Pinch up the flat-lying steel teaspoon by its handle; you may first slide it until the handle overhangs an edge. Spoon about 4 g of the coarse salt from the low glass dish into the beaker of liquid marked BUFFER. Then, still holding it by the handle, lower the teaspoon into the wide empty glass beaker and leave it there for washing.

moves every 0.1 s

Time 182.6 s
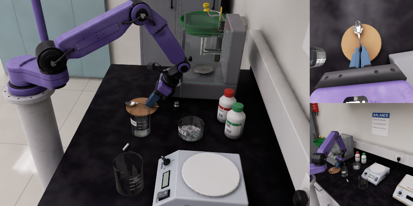C534 R491666494443582506511500599007e486566473

R500497500
R500493500
R500487499500502500500
R502482496500504500500
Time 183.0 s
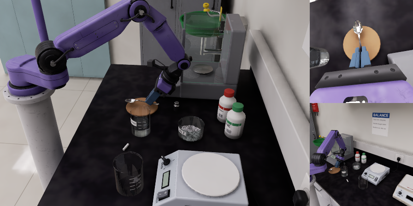C534 R491662493443582507513500599007e485564472

R504479491500510500500
R507477485500516500500
R510479478500523501500e493484465
R513482473500528500500
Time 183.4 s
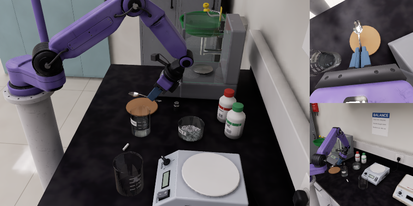C534 R494654487446582520535500594007e482556462

R514484471499531499500
R515486470498531498500
R515488470496531496500
R515490471494530495500
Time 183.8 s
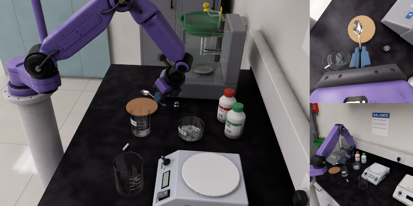C534 R502647473468586540578500562007e477548446

R515491471492530495500
R515492470490529495500
R515493470489529496500
R515495470489530497500
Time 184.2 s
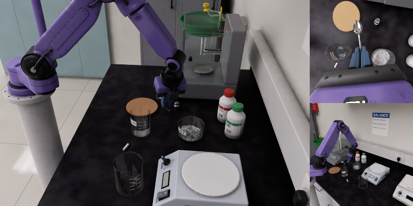C534 R508643459492593536598501521007e470540438

R515496470489530499500
R516497469489530500500
R516498469489530501500
R516499470489529502500
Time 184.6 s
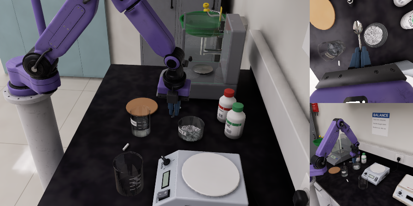C534 R516642445505598520597501475007e467536436

R514499472490526503500
R512500476492523503500
R508501483494516502500
R505501489496510502500
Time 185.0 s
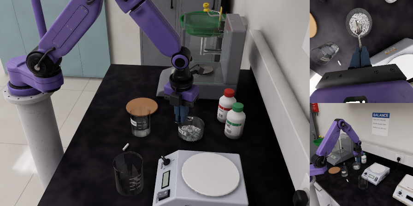C534 R520642436505600508585500448007e470537435

R502501495499505501500
hold
R500500500
hold
R500500500499500500500
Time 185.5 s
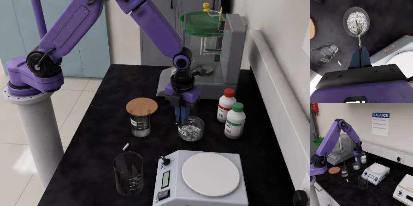C534 R521642435505600507584500445007e470538435

R500502501497500502500
R501504502494500504500
R502506503490500507500
R502508504487500509500e515513516
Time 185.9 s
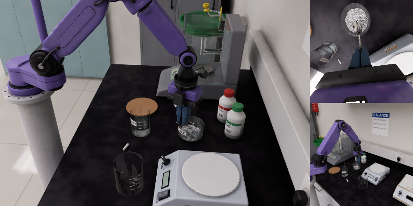C534 R521644436497600496584500445007e474540439

R502509504487500508500
R502510503490500506500
R502512503493500504500
R501513502496500502500
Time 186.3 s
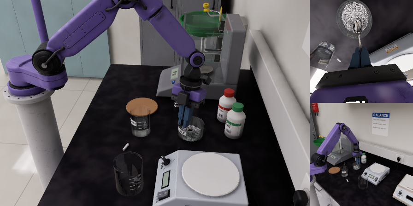C534 R522649438488598481584500445007e480546445

R502511503501500500500
R503509503505500497500
R503508504507500495500
R503506505508500495500
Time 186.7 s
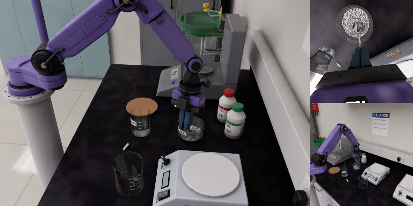C534 R523653439493599489584500445007e481548444

R504505506508500495500
R504505506507500495500
R503504505506500496500
R503503505506500496500
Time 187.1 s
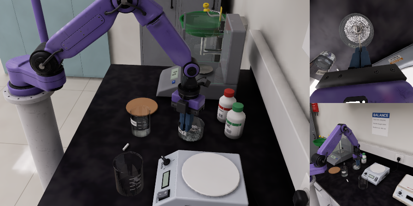C534 R524655441499600498584500445007e480548442

R502502502507500495500
R499500499509500495500
R497499497511500493500
R497500496512500492500
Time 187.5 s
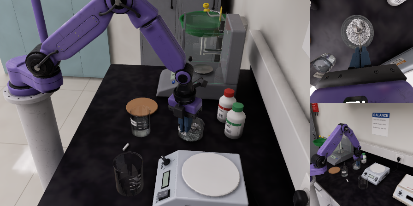C534 R524656442507599512584500445007e478546437

R497500495513500491500
R497501496514500491500
R498501496515500490500
R498501497515499490500
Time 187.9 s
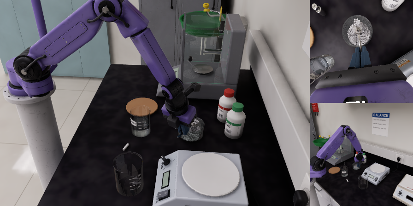C534 R523656439523591534583500445007e473548426

R498501498515499490500
R499500498514500491500
R499496496512500492500e496506482
R498492496511500492500e498501485
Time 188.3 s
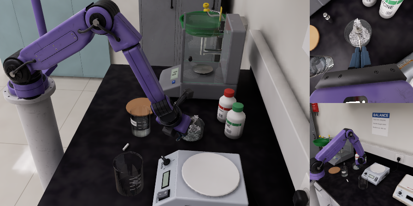C534 R522655438534579552584500445007e469552417

R498492497508500494500e498500489
R498494497505500496500e498500492
R499497498503500498500
R500499499
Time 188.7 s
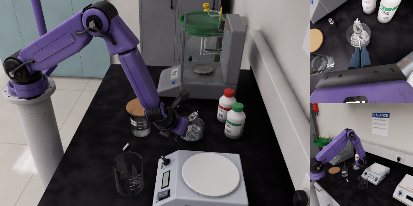C534 R522653437538573557583500445007e469552413

hold
hold
hold
hold
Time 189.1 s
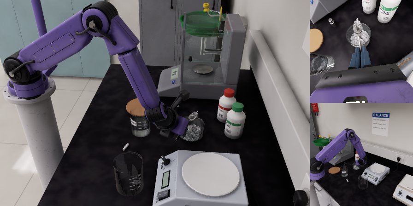C534 R522653437538573557583500445007e469552413

R496498501
R492497501
R485495500e496489499
R478492500e494485499
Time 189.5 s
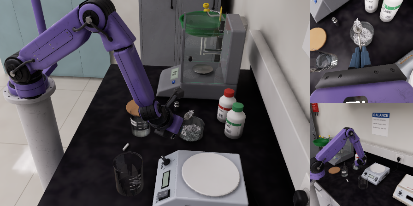C534 R516651437538573557583500445007e467550413

R471489501500499501500e490481499
R466488500499499501500e486479500
R462488501498499502500e481477501
R459487501496499503500e479476503
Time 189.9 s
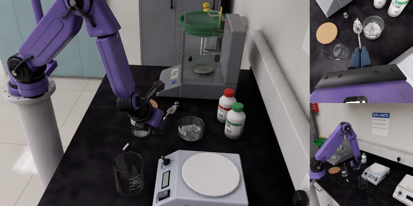C534 R501646437536575555584500446007e461540413

R458487500495499504500
R459487501494499505500
R462489501492500505500
R465491501492500505500
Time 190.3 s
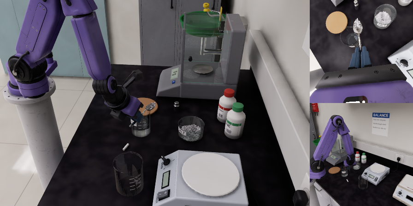C534 R483640437531583547584499446007e449529417

R471493500494499505500
R478495500495499504500
R486497501497500502500e485494505
R492498501498500501500e488498502
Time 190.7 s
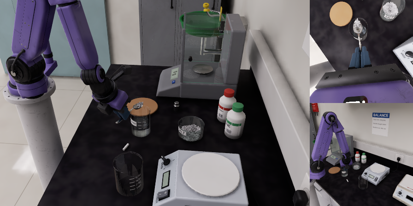C534 R474638437526587541584500446007e440524420

hold
R499500500
hold
R500500500
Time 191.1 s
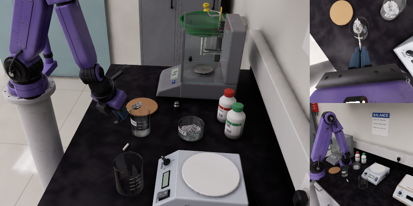C534 R474638437526588541585500447007e438524420

hold
R501500500500500501500
R500498500496500503500
R500496501492500506500
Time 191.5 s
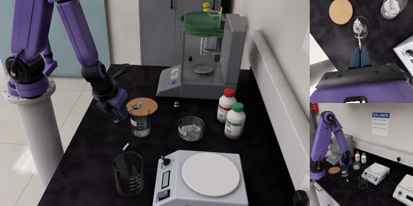C534 R474637437523590537585500447007e438524422

R501496501489500507500
R502496501488500507500
R502495502488500508500
R502495502488500508500
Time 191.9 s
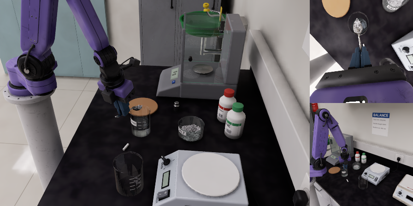C534 R475635438512597520585500447007e437520431

R503495503488500508500
R503496504487500508500
R503496504486501509500
R503494506483501511500
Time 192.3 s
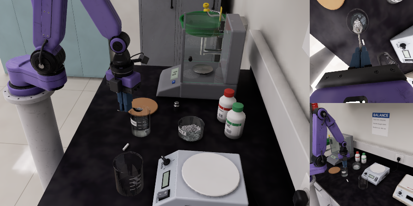C534 R476633440499600500585501447007e439519441

R505493508479500513500
R507492510477500514500
R509491511478500514500
R510491513478500514500
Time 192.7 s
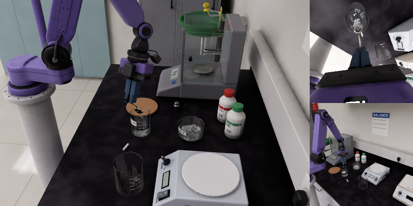C534 R479629445478592466585501447007e451522455

R509491514477501514500
R509493516477500514500
R510495516479500513500
R508496512484500511500
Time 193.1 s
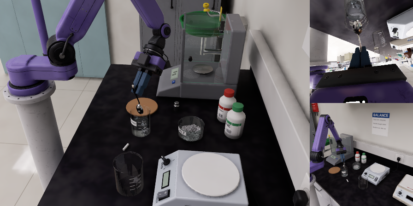C534 R484627452462570439585500447007e467531471

R505498508489500508500
R502500504
R500499501
R498497498503500498500
